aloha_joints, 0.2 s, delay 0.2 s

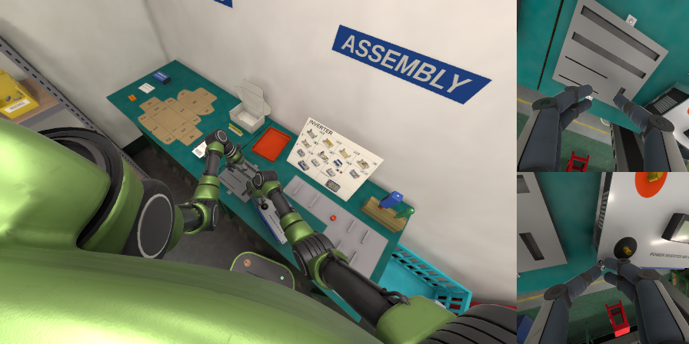R joints -44 20 57 24 -58 149, 405 157 90, -25 -14 -96, -32 -92 21, 2, tips 0 -10 145, 12 10 147, -12 8 146. L joints 20 12 78 39 -101 77, 517 307 149, 0 -1 -100, 5 -100 1, 30, tips 0 24 146, 12 -23 146, -12 -23 146. Torso joints 810. Base. Camera 96 26 1015, 45 17 -87, 36 -93 0
[0.350, 0.214, 1.356, 0.683, -1.761, 1.343, 0.24, 0.000, 0.024, 0.146, 0.012, -0.023, 0.146, -0.012, -0.023, 0.146, -0.767, 0.357, 0.996, 0.413, -1.009, 2.597, 0.02, 0.000, -0.010, 0.145, 0.012, 0.010, 0.147, -0.012, 0.008, 0.146, 0.810, 0.000, 0.000, 0.000]

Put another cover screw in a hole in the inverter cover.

[0.350, 0.214, 1.356, 0.683, -1.761, 1.343, 0.24, 0.000, 0.025, 0.145, 0.012, -0.023, 0.147, -0.012, -0.023, 0.147, -0.768, 0.362, 0.974, 0.417, -0.990, 2.589, 0.00, 0.000, -0.009, 0.145, 0.012, 0.009, 0.147, -0.012, 0.008, 0.146, 0.810, 0.000, 0.000, 0.000]
